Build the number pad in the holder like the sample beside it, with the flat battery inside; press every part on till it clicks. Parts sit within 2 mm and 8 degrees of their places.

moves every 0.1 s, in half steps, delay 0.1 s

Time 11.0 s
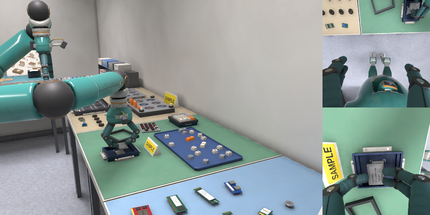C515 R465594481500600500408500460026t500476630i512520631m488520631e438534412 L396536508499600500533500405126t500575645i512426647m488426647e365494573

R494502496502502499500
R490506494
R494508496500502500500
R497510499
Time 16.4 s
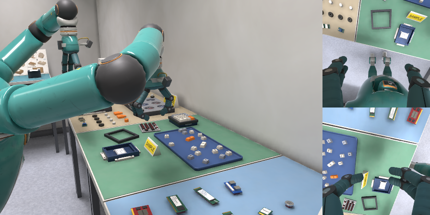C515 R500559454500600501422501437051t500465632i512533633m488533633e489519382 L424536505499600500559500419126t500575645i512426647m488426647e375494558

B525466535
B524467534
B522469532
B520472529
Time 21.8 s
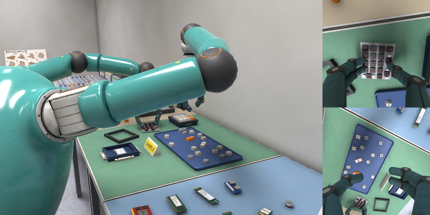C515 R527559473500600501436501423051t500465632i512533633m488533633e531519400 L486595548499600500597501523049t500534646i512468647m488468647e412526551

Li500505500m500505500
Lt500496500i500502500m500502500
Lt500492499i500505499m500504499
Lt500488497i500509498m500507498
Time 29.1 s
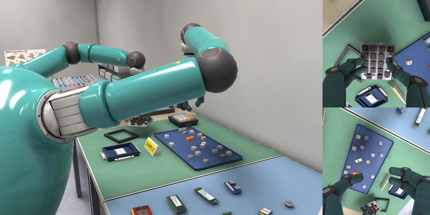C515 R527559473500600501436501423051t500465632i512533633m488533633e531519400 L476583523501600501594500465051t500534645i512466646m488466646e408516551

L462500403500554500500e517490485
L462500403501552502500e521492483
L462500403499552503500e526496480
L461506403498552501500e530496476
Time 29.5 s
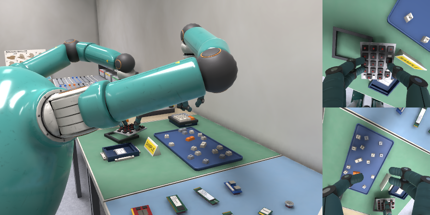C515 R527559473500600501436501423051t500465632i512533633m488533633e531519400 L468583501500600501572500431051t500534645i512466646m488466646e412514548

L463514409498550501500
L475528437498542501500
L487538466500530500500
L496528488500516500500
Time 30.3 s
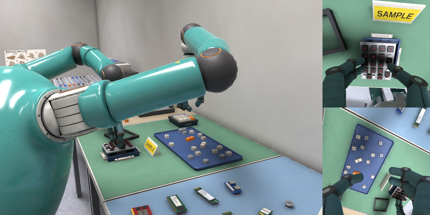C515 R527559473500600501436501423051t500465632i512533633m488533633e531519400 L461590483500600500540500408051t500534645i512466646m488466646e419517543

L515502490
L512504492
hold
L500504500
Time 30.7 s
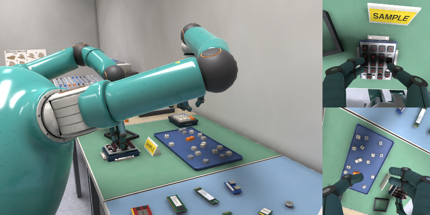C515 R527559473500600501436501423051t500465632i512533633m488533633e531519400 L463591482500600500540500409051t500534645i512466646m488466646e421518542

L498506501
L500508500
L500508500
hold
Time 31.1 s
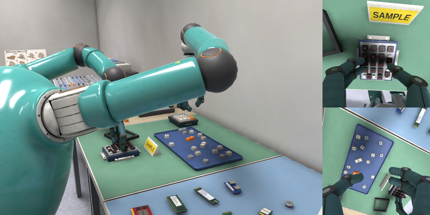C515 R527559473500600501436501423051t500465632i512533633m488533633e531519400 L463592482500600500540500409051t500534645i512466646m488466646e421519542

hold
L500508500
L500514500
L500520500
L501524502
L501524502
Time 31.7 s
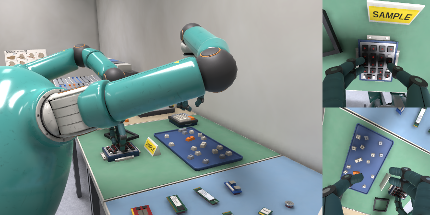C515 R527559473500600501436501423051t500465632i512533633m488533633e531518400 L463593482500600501540500409051t500534645i512466646m488466645e421519542

hold
hold
L500514500t500493499i500505500m500505500
L500504500t500506501i500493502m500493502
L500500500t500520501i500480502m500480502
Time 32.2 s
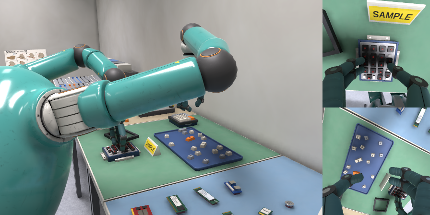C515 R527559473500600501436501423051t500465632i512533633m488533633e531519400 L463593482500600501540501409051t500534645i512466646m488466646e422519541

L499492503t500525501i500476501m500476501
L499474507497508499500t500523499i500479499m500480499
L499456516499520498500t500510499i500490499m500491499
L497458548500546500500t500503499i500497499e461484529
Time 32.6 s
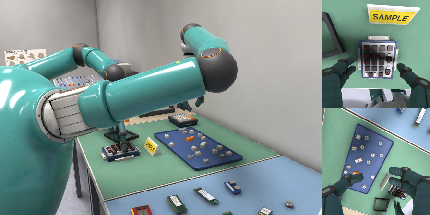C515 R527559473500600501436501423051t500465632i512533633m488533633e531519400 L463587484500600500534500406101t500560646i512442647m488443647e419517543

L497468584500572500500t500499500e443500547
L497484606500584500500e435514553
L497496614502590499500e437542554
L495502614502592499500e437556552
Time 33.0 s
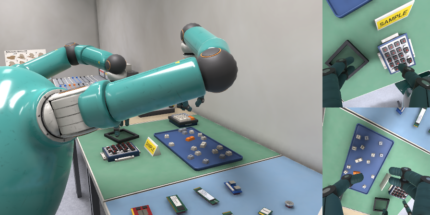C515 R527559473500600501436501423051t500465632i512533633m488533633e531518400 L462583505500600500475500403100t500559646i512442647m488442647e406521554

L496506612503592501500e442542540
L497520587503576501500e459526525
L497534553500558500500e474524515
L500528522500534500500
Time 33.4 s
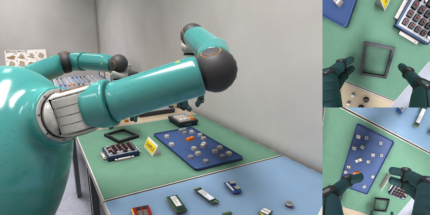C515 R527559473500600501436501423051t500465632i512533633m488533633e531519400 L461587524500600499427499432100t500559646i512442647m488442647e396529560

L502510508
hold
L499500498
hold
hold
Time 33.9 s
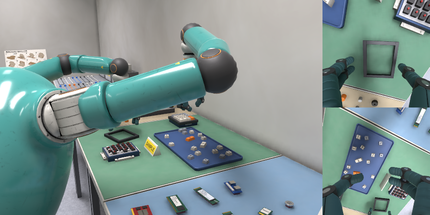C515 R527559473500600501436501423051t500465632i512533633m488533633e531519400 L461588525500600500423500436100t500559646i512442647m488442647e395529561

L495504498t500495500i500505500m500505500
L487508497
L486516498i500505500m500505500
L490522498t500498500i500504500m500504500
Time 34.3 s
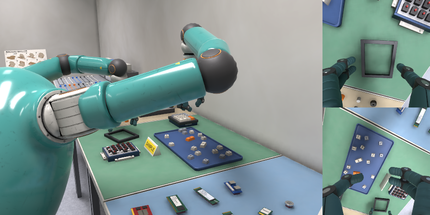C515 R527559473500600501436501423051t500465632i512533633m488533633e531519400 L459590524500600500423500436091t500555646i512447646m488447647e394530561

L496522500t500498500
L500522500t500498500
L500520500t500501500
L500518500t500497500i500505500m500504500
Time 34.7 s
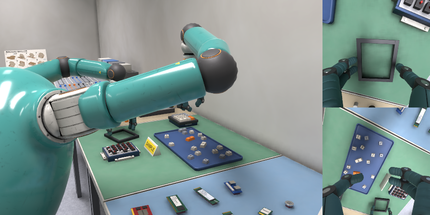C515 R527559473500600501436501423051t500465632i512533633m488533633e531519400 L458595524500600500423500436087t500553646i512449646m488449647e394533562

Lt500498500i500501500m500501500
Lt500496500i500503500m500503500
L499502498t500498500i500499500m500499500
hold
Lt500495500i500505500m500504500
Lt500488500i500513500m500512500
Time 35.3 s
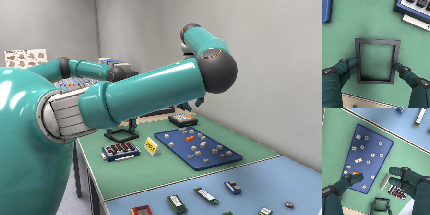C515 R527559473500600501436501423051t500465632i512533633m488533633e531519400 L458596524500600500423500436085t500552645i512450646m488449646e394533562

Lt500488500
L500502500t500490500i500506500m500512500
Lt500502500i500502500m500502500
Lt500497500i500505500m500505500
Lt500493500i500508500m500508500
Lt500491500i500509500m500509500
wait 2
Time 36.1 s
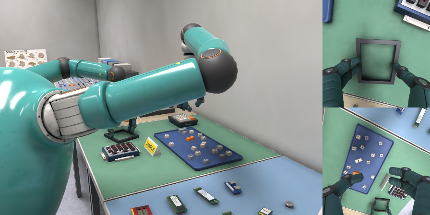C515 R527559473500600501436501423051t500465632i512533633m488533633e531519400 L458596524500600500423500436075t500546646i512455647m488455646e394533562

L499498498500498500500
L499480498500494500500
L500456496500484500500
L504440476500462500500
L506440450498442501500e525458483
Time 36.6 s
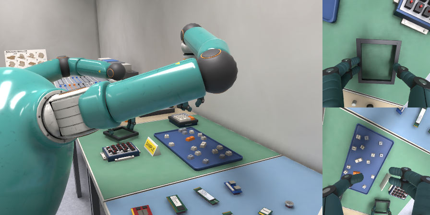C515 R527559473500600501436501423051t500465632i512533633m488533633e531519400 L458590523500600500430500429075t500547646i512455647m488455647e395529561

L507460425499432503500e545462473
L510484408500428500500e559474466
L511500401500426500500e563482461
L513498402498426501500e563480457
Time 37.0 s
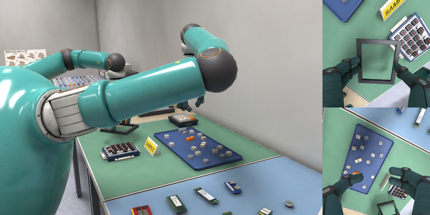C515 R527559473500600501436501423051t500465632i512533633m488533633e531519400 L461582506500600500474500403075t500547646i512455647m488455647e407522554

L511502401498426501500e562480453
L509504406500430500500
L507518429500442500500
L505528457497458499500
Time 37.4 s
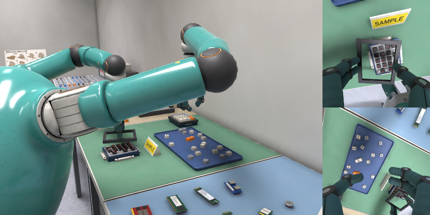C515 R527559473500600501436501423051t500465632i512533633m488533633e531519400 L463583485500600501527501404075t500547646i512455647m488455647e420519543

L503520483497476499500
hold
L500500500
hold
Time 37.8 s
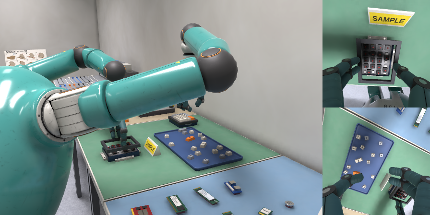C515 R527559473500600501436501423051t500465632i512533633m488533633e531519400 L464587481500600500541500409075t500547646i512455647m488455647e421520542

hold
L499502503
L496506506500502500500
L498510505
L499512503
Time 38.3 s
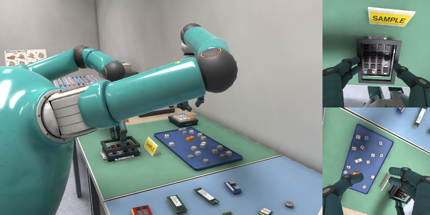C515 R527559473500600501436501423051t500465632i512533633m488533633e531519400 L463588482500600500540500408075t500547646i512455647m488455647e421521543

L500514500
L500516500
L500514500
L500510500
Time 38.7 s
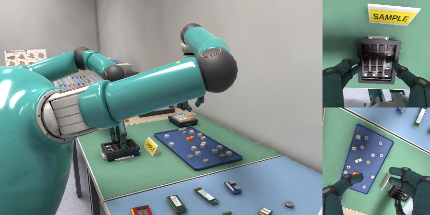C515 R527559473500600501436501423051t500465632i512533633m488533633e531519400 L463591482500600500540500408075t500547646i512455647m488455647e421523543

hold
hold
L500510500
L500516500
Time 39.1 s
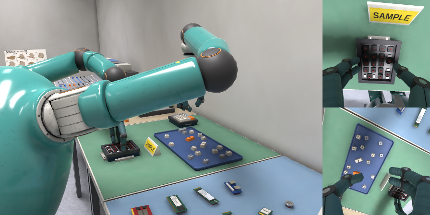C515 R527559473500600501436501423051t500465632i512533633m488533633e531519400 L463592482500600500540500408075t500547646i512455647m488455647e421523543

L500520500
L500524500
L498524501
L498524501
hold
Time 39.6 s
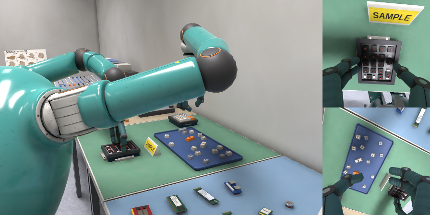C515 R527559473500600501436501423051t500465632i512533633m488533633e531519400 L463592482500600501540500408075t500547646i512455646m488455646e422523543

hold
L498528501
L498532501
L498532501
L498532501
hold
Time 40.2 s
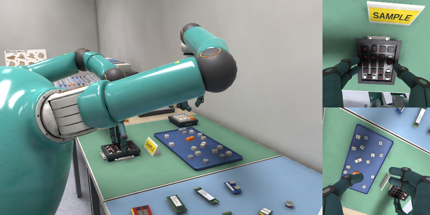C515 R527559473500600501436501423051t500465632i512533633m488533633e531519400 L463592482500600502540501408075t500547646i512455646m488455646e422523543

hold
R496516513500528500500t500506498i500495498m500496498 L498520501t500493500i500507501m500507501
R488534529500560500500 L498508501t500500501i500500501m500500501
R479546539500582500500m500496498 L498500501t500508500i500491501m500491501
R475550544500598500500i500495499m500496499e503506541 L498490501t500511500i500488501m500488501
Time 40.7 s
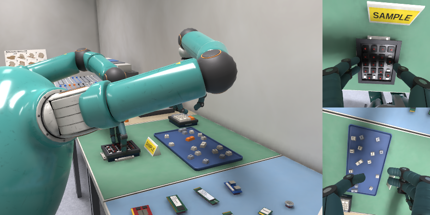C515 R524565478500600501412501453042t500470630i512529631m488530631e532520405 L463592482500600501540501408077t500548646i512454647m488454646e422523543

R476554546500604500500t500504500i500495500m500495500e502506544 L498468501t500512499i500487500m500487500
R474554547500604500500t500503499i500499499m500499499e501510547 L498442505t500506499i500494499m500494499
R475556544500604500500t500505498i500499499m500499499e501514547 L492422524m500498500e468454512
R475556544500606500500t500499500i500499500m500499500e499516547 L481414552
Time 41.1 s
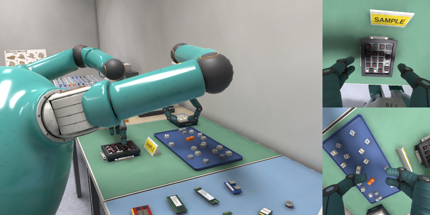C515 R519577488500600500404500529035t500474629i512526630m488527630e532523415 L462581485500600500540500408099t500558645i512443647m488443646e418517544

R476558541500604500500t500500499i500497500m500497500e497514544 L471430581
R478560536500600500500t500501499i500496499m500496499 L463458604m500501500
R486554525500584500500t500500501i500500501m500500501 L459470615
R495544512500560500500t500502500i500499500m500499500 L458474617t500500501
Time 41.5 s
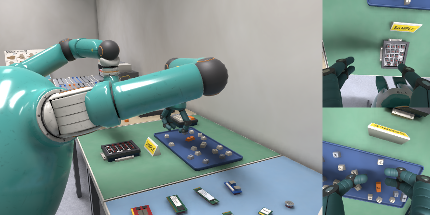C515 R514589496500600499447501585032t500475628i512523630m488524630e531527424 L454569506500600499540499408099t500558645i512443646m488443647e398514555

R499524503502532499500t500500501 L459476615503500501500e403500535
Ri500501500 L459474615t500499500
Ri500501500 L460474616
L461476614
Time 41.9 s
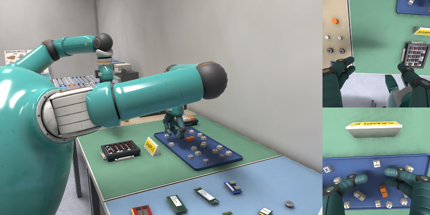C515 R514592496500600500460500592032t500475629i512524630m488524630e531528424 L445563531500600500540500408098t500558645i512443646m488443647e378515562

L464478598
L472482579
L486490543
L496498513
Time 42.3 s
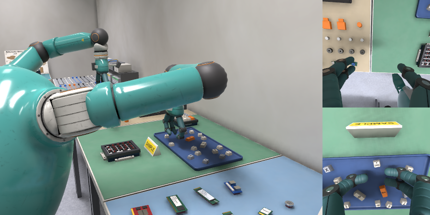C515 R514592496500600500460500592032t500475629i512524630m488524630e531528424 L439559548500600499540499408098t500558645i512443646m488443647e367516563

hold
hold
R493514499t500504500i500496500m500496500
R487526500500498500500t500505500i500495500
R491526500m500496500
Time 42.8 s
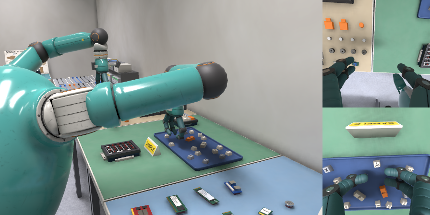C515 R513595496500600500460500592029t500477629i512522630m488522630e532529424 L439559548500600500540500408098t500558645i512443646m488443647e367516563

R496522500t500503500i500495500m500496500
R497518499t500502500i500495500m500496500
R500512500t500503500i500495500m500496500
R500506500t500503500i500495500m500496500
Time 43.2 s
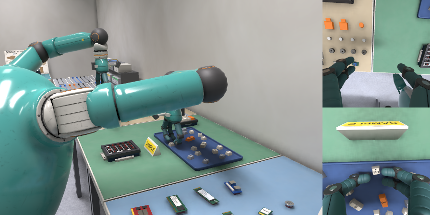C515 R512599496500600500459500591019t500481629i512517630m488517630e532531425 L439559548500600500540500408098t500558645i512443646m488443647e367516563

Rt500504500i500495500m500496500
Rt500504500i500495500m500496500
Rt500504500m500496500
Rt500504500m500496501
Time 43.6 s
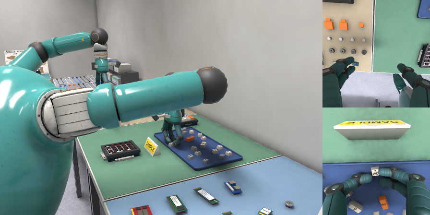C515 R512599496500600500459500591011t500484630i512512631m488513630e532531425 L439559548500600500540500408098t500558645i512443646m488443647e367516563

R500496500t500501499i500499499m500501500
R495474498t500502497i500497498m500500499
R484450495
R451450482500504500500t500504498i500495498m500498499e496470496
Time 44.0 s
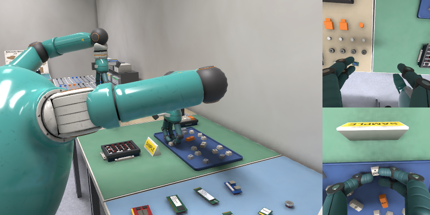C515 R511595496500600500459500591010t500485629i512512631m488511630e531529424 L439560548500600500540500408098t500558645i512443646m488443647e367516563

R415466469498506501500e496470500 Le496492497
R395482461498506501500t500503499e495480507
R390494459500506500500e493484517
R390500459500506500500i500494497
